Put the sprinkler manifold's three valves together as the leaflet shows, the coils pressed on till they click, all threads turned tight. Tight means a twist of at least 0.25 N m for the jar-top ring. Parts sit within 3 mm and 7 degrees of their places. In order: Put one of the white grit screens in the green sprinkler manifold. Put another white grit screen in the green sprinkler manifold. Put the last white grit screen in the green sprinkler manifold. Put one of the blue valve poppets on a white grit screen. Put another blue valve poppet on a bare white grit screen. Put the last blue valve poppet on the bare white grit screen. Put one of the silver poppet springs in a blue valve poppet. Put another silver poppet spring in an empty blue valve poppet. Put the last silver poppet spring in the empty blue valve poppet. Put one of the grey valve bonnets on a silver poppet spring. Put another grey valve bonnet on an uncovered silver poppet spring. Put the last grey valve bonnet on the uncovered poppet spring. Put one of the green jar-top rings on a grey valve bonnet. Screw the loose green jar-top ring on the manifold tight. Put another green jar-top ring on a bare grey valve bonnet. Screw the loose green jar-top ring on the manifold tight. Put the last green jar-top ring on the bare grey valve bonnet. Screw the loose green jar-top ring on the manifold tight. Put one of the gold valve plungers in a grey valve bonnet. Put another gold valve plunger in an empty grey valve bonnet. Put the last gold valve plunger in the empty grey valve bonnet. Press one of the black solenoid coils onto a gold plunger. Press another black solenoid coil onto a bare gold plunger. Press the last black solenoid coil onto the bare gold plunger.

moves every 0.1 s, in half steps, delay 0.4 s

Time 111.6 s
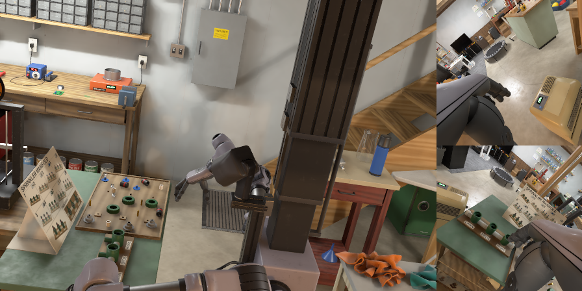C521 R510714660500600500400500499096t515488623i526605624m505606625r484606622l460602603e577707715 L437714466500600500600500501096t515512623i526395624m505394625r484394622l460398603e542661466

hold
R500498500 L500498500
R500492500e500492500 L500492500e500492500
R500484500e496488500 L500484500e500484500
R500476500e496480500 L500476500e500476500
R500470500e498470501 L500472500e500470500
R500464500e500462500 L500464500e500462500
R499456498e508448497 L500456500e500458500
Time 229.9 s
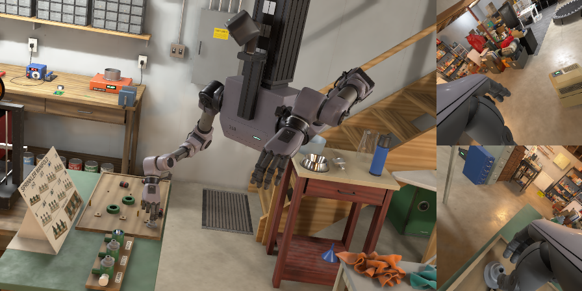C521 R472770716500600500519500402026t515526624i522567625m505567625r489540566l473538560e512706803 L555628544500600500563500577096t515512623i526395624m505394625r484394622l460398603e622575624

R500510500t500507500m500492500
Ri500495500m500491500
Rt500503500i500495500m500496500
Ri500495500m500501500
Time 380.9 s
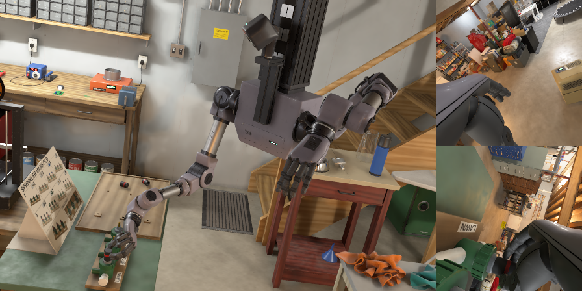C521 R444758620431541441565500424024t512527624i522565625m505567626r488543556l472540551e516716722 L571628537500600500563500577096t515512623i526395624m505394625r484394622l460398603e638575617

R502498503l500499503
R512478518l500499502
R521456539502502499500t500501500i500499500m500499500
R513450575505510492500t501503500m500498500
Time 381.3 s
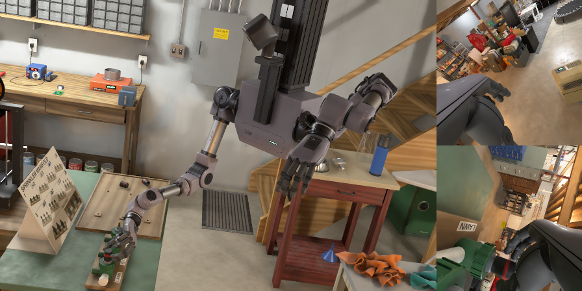C521 R444758620431541441565500424043t514518624i523576625m505576626r489540563l473539556e516716722 L571628537500600500563500577096t515512623i526395624m505394625r484394622l460398603e638575617

R495458603506520484500t501509499i500496500m500496499r500501498l500500499
R472474623510528479500t500501500i500499500m500499500r500500501l500500501
R460490622512528478500r500500501
R451496623512528478500t500496501l500500501
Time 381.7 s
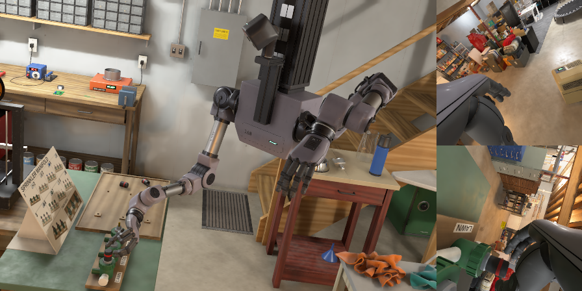C521 R446753624431542441565500424043t515518624i523576625m505576625r489540566l473538559e519718726 L571628537500600500563500577096t515512623i526395624m505394625r484394622l460398603e638575617

R450500628512530478500m500501500
R450502625512530478500
R452506621511530476500
R451510623508530476500
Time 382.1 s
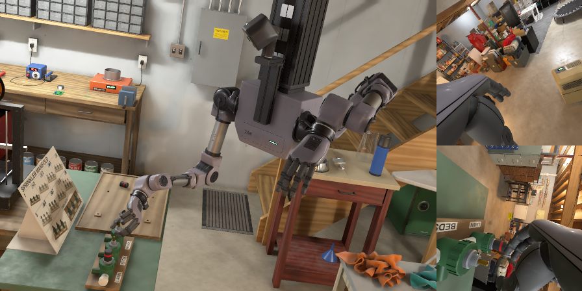C521 R442748647429555456552498414037t515521624i523574625m505574625r489540566l473538560e522721743 L571628537500600500563500577096t515512623i526395624m505394625r484394622l460398603e638575617

R450516625506528477500
R451518623504528476500
R451520623503528475500
R450524625503528475500
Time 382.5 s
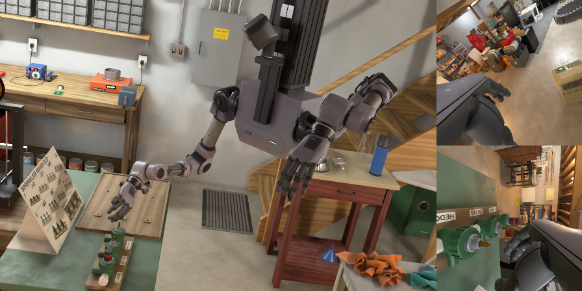C521 R432749674432569475532498405040t515519625i523574625m505574625r489540566l473538560e513717764 L571628537500600500563500577096t515512623i526395624m505394625r484394622l460398603e638575617

R451526623503528475500
R451526623503528475500
R450526625503528475500
R453522623502522482500
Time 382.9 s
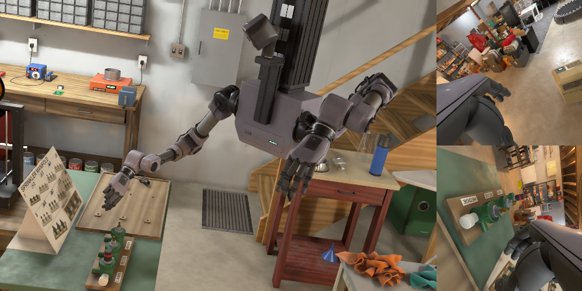C521 R423753700442581491512497401040t515519625i523574625m505574625r489540566l473538560e500704787 L571628537500600500563500577096t515512623i526395624m505394625r484394622l460398603e638575617

R459516617501516487500
R466508598
R476504570
R488502536
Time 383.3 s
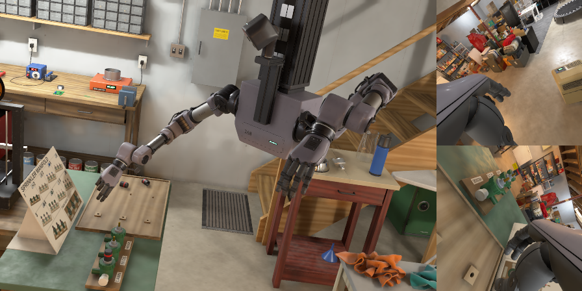C521 R413758726457590502492498400040t515519625i523574625m505574625r489540566l473538560e488685801 L571628537500600500563500577096t515512623i526395624m505394625r484394622l460398603e638575617

R497502514502502499500
hold
hold
B499500499
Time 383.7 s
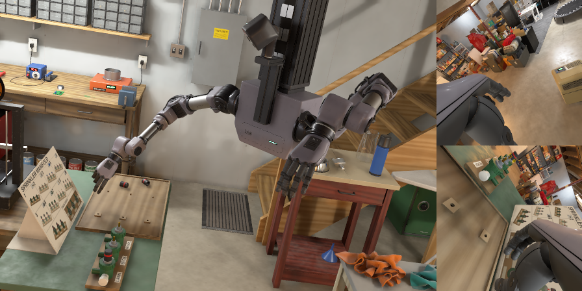C521 R406761746462593505485499401040t515519625i523574625m505574625r489540566l473538560e480669806 L571628537500600500563500577096t515512623i526395624m505394625r484394622l460398603e638575617

R500500500 B491498491
B476495476
B460493460
B450492451
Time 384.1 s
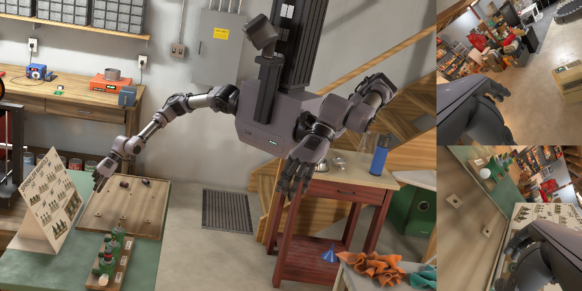C521 R406761748463593506484500401040t515519625i523574625m505574625r489540566l473538560e480668806 L571628537500600500563500577096t515512623i526395624m505394625r484394622l460398603e638575617

B450491452
B457492459
B473495474
hold
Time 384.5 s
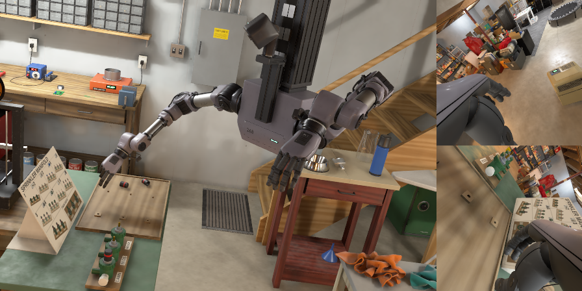C521 R412761766463593508478500402040t515519625i523574625m505575625r489540566l473538560e490668820 L564627545500600500568500573096t515512623i526395624m505394625r484394622l460398603e636575621

hold
hold
hold
hold
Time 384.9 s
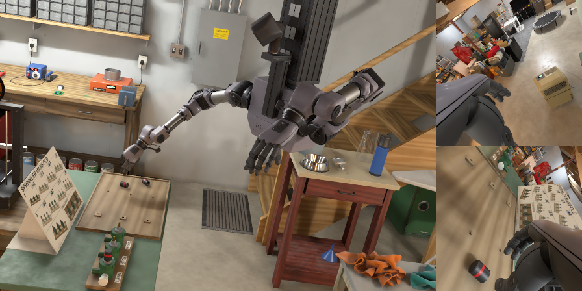C521 R428761801465593512467500406040t515519625i523574625m505575625r489540566l473538560e511667845 L553628564500600500576500565096t515512623i526395624m505394625r484394622l460398603e633575631

hold
R502524499505498511500
R502546496507498522500
R507558493508498523500
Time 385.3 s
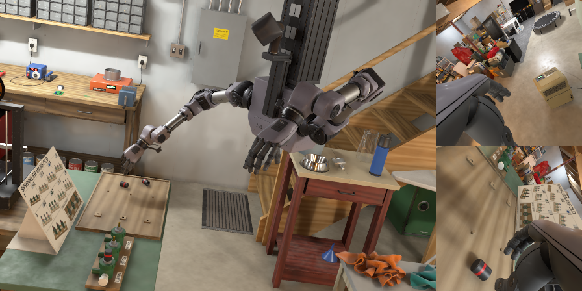C521 R428761801465593512467500406040t515519625i523574625m505575625r489540566l473538560e511668845 L553628564500600500576500565096t515512623i526395624m505394625r484394622l460398603e633575631

R501546494506498520500
R501530497504498514500
hold
hold
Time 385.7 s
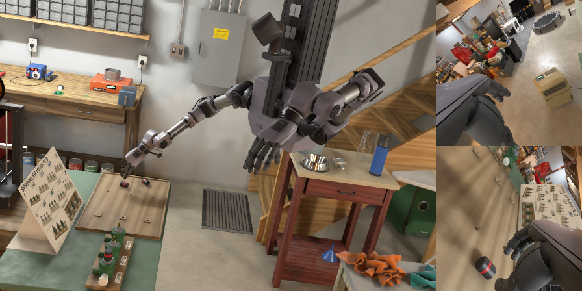C521 R428767800456589515468500405040t515519625i523574625m505575625r489540566l473538560e516676844 L553628564500600500576500565096t515512623i526395624m505394625r484394622l460398603e633575631

hold
R500514500
R501526497
R502532496
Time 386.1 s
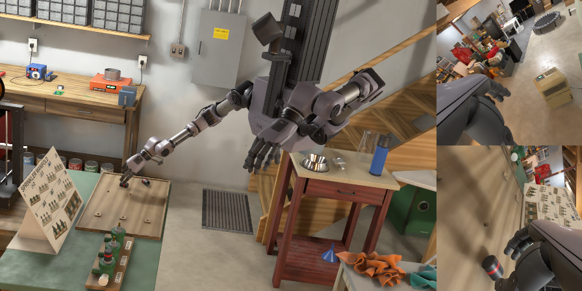C521 R428772800449585516469500405040t515519625i523574625m505575625r489540566l473538560e522686840 L553628564500600500576500565096t515512623i526395624m505394625r484394622l460398603e633575631

R501530497t500502500i500499500m500498500
R500522500t500506500i500495500m500495500
R500514500t500509500i499492500m500492500
Rt500511500i499490500m500490500
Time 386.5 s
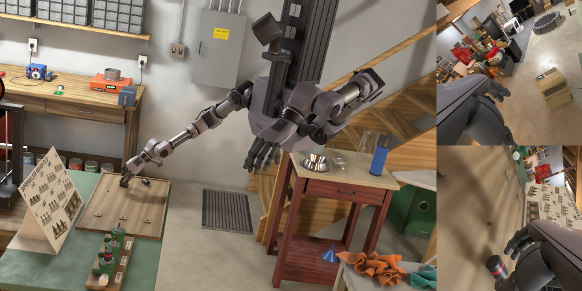C521 R428774800449585516469500405040t515519625i523574625m505575625r489540566l473538560e523689838 L553628564500600500576500565096t515512623i526395624m505394625r484394622l460398603e633575631

Rt500510500i499489500m500489500
Rt500503499i500499500m500500499l500500499
Rt501508497i500498498m500499498r500500497l500500497
Rt502515495i500496497m500497497
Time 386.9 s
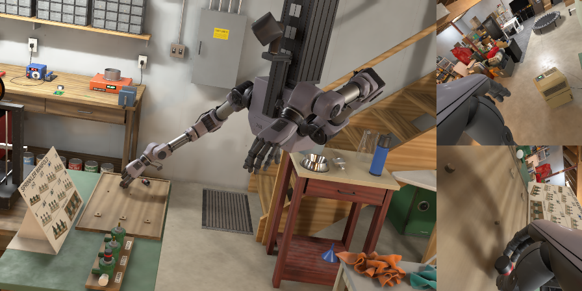C521 R428779800449585516469500405027t515526625i522568625m505568625r489540566l473538560e523692835 L553628564500600500576500565096t515512623i526395624m505394625r484394622l460398603e633575631

Rt501513496i500494498r500500497l500500497
Rt501512497i499491498m500493498r500500497l500500498
Rr500500497l500500498
Rr500500497l500500498
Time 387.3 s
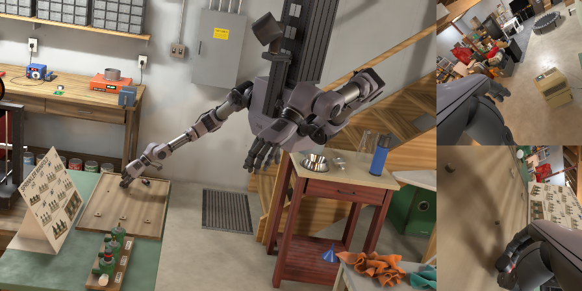C521 R428779800449585517469500405023t515529624i522567625m505566625r489540565l473538558e523692835 L553628564500600500576500565096t515512623i526395624m505394625r484394622l460398603e633575631

Ri499493498r500500497l500500498
hold
Rt501513496r500501497l500501498
hold
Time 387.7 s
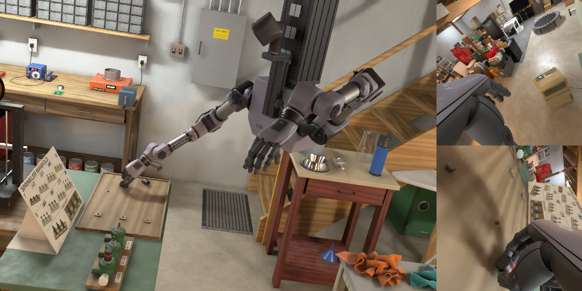C521 R428779800449585516469500405021t515529624i522566625m505565625r489540561l473538555e523692835 L553628564500600500576500565096t515512623i526395624m505394625r484394622l460398603e633575631

hold
R499478479496502491500r500501499l500501499
R501456454491506482500
R500446419485512469500
R504452392479516456500
R502452375476518451500
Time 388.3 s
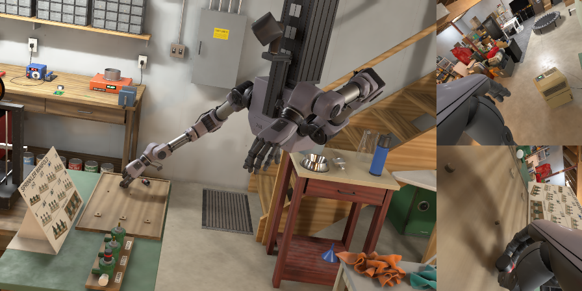C521 R428779800450585516469500405021t515529624i522566625m505565625r488541557l473539552e523692835 L553628564500600500576500565096t515512623i526395624m505394625r484394622l460398603e633575631

R505452375475518450500
R505454375475518450500
R503452372473518448500
R503456376473518451500
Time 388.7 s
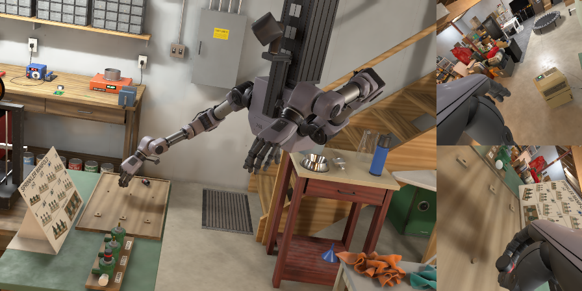C521 R429769781473596509460497408021t515529624i522566625m505565625r488542556l472539552e519691833 L553628564500600500576500565096t515512623i526395624m505394625r484394622l460398603e633575631

R506456377471518452500
R507456374466518455500
R506458377466516458500
R507462381464518459500t503513497r500501500l500501499
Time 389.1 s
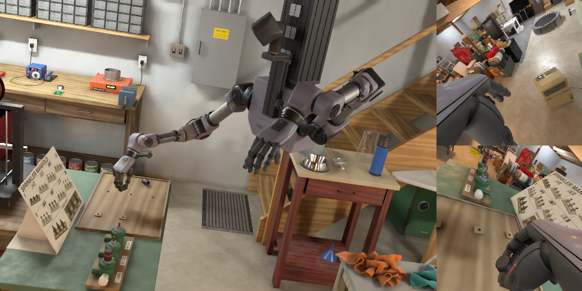C521 R432760755509599493447498415021t515529624i522566625m505565625r488542556l472539552e511698819 L553628564500600500576500565096t515512623i526395624m505394625r484394622l460398603e633575631

R507460374461518458500
R509462378461520458500
R508460380465518461500
R509460382471516466500
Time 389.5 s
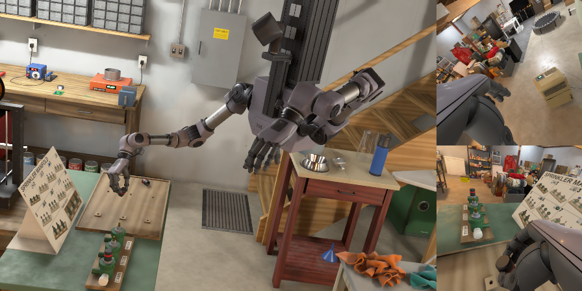C521 R434752732533590471438498422021t515529624i522566625m505565625r488542556l472539552e504703801 L553628564500600500576500565096t515512623i526395624m505394625r484394622l460398603e633575631

R509462385478512476500
R508468406487506487500
R505476435
R502486466
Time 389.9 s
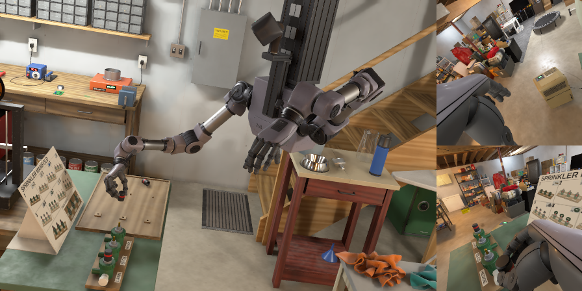C521 R436742703553562442427499432021t516529624i522566625m505565625r488543556l472540551e501704785 L553628564500600500576500565096t515512623i526395624m505394625r484394622l460398603e633575631

hold
R500500500
R501500502
hold
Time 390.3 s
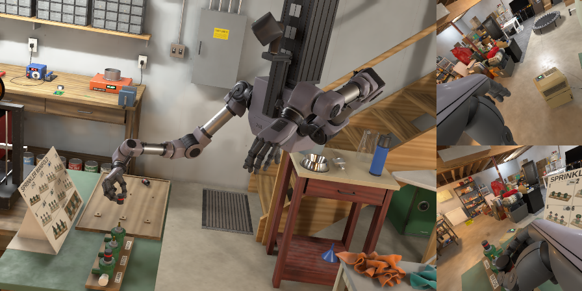C521 R438735685555553436424500435021t516529624i522566625m505565625r488543556l472540551e501704771 L553628564500600500576500565096t515512623i526395624m505394625r484394622l460398603e633575631

Rt501513496 B501500501
B507498511
B517494528
B528491546
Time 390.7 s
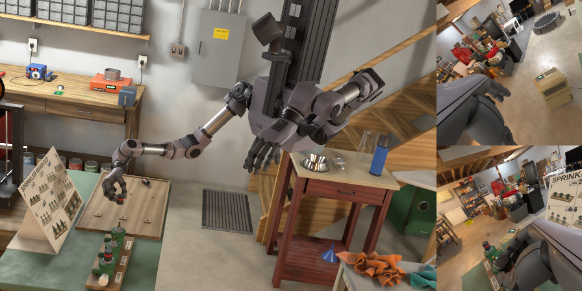C521 R438735684555553436424500435021t516529624i522566625m505565625r488543556l472540551e502704770 L553628564500600500576500565096t515512623i526395624m505394625r484394622l460398603e633575631

B533489554
B532489550
B523492536
B511496518
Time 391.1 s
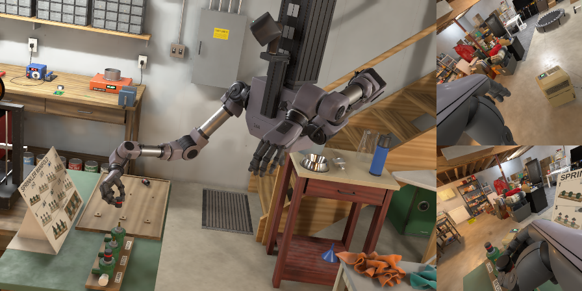C521 R438735678557553437426500433021t515529624i522566625m505565625r488543556l472540551e498705766 L556628562500600500574500567096t515512623i526395624m505394625r484394622l460398603e634575631

hold
hold
hold
hold
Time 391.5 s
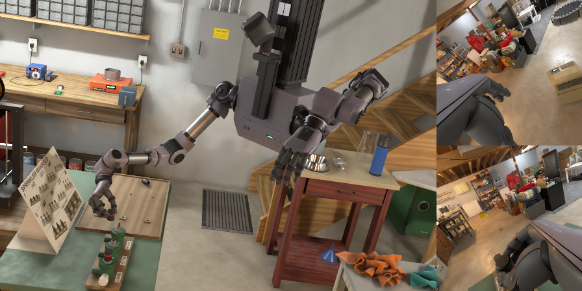C521 R435735650566553446437500422021t515529624i522566625m505565625r488543556l472540551e484704747 L570627552499600500563501577096t515512623i526395624m505394625r484394622l460398603e637575632

hold
R501522497
R502544496
R504552495
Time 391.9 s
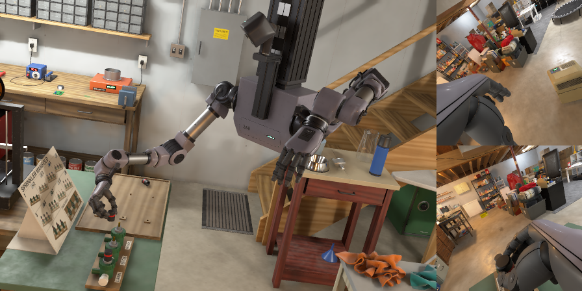C521 R436735650566553446437500423021t515529624i522566625m505565625r488543556l472540551e483705746 L570628552500600500563500577096t515512623i526395624m505394625r484394622l460398603e637575632

R502542496
R501526497
hold
hold
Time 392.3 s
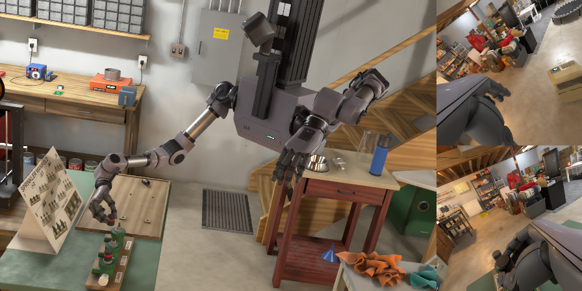C521 R436741650566553446437500423021t515529624i522566625m505565625r488543556l472540551e483704744 L570628552500600500563500577096t515512623i526395624m505394625r484394622l460398603e637575632

hold
hold
hold
hold
hold
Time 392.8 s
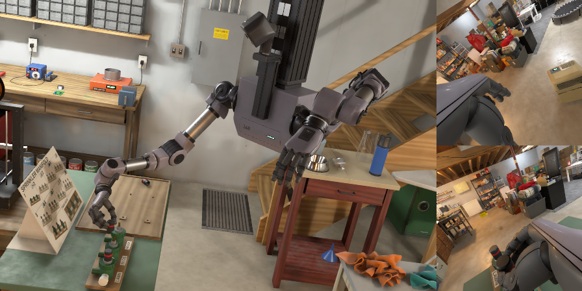C521 R436745649566553446437500423021t515529624i522566625m505565625r488543556l472540551e483704742 L570628552500600500563500577096t515512623i526395624m505394625r484394622l460398603e637575632

R515504490501500502500
R527508480
R529518479499500503500
R516524487499500503500
R505532497
R502534499t500512497
R499536498
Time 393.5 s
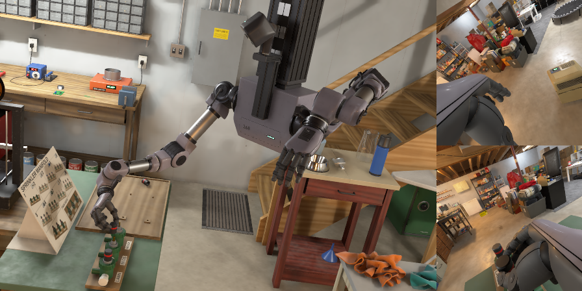C521 R440746647565554447437500423021t515529624i522566625m505565625r488543556l472540551e485705742 L570628552500600500563500577096t515512623i526395624m505394625r484394622l460398603e637575632

R500532500
R500522500
hold
hold
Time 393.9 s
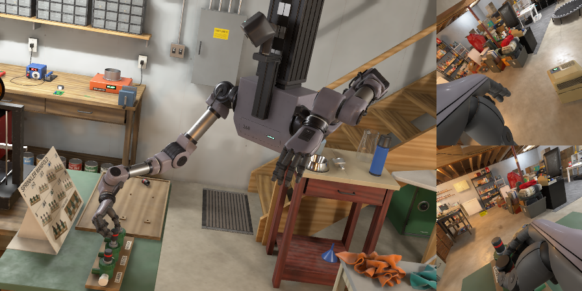C521 R441753646565554446437499423021t515529624i522566625m505565625r488543556l472540551e486705739 L570628552500600500563500577096t515512623i526395624m505394625r484394622l460398603e637575632

Rt503513497
Rt503516495i499491498m500492497
R500502500t504527490i499486496m500487494l500500501
R500504500t504532487i499483495m500484493
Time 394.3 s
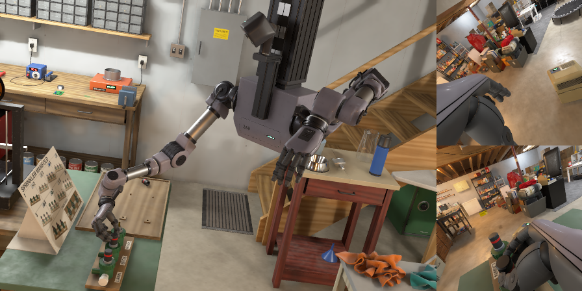C521 R441757646565554446437499423021t514529624i522566625m505565625r488543556l472540551e485703737 L570628552500600500563500577096t515512623i526395624m505394625r484394622l460398603e637575632

R500508500t504533486i499482494m500483493
R498514501l500500499
R501520502
R502526503m500485493
